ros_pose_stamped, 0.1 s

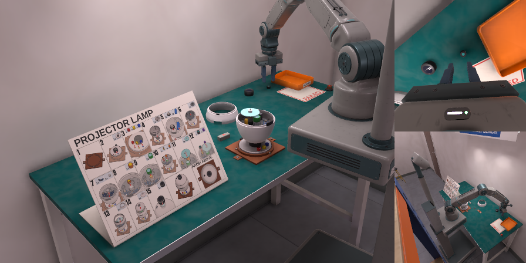R 593 -315 55, -1 1 -100, -55 -84 0, 32. Base. Camera -411 1208 790, 61 -63 -48, -74 -67 -5
pose: {position: {x: 0.5931, y: -0.3151, z: 0.0553}, orientation: {x: -0.958, y: 0.287, z: 0.006, w: 0.002}}
gripper: {position: 0.0321}
base: {forward: 0.0000, left: 0.0000, turn_left: 0.000}

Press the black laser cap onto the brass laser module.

pose: {position: {x: 0.6011, y: -0.3297, z: 0.0484}, orientation: {x: -0.955, y: 0.297, z: 0.004, w: 0.003}}
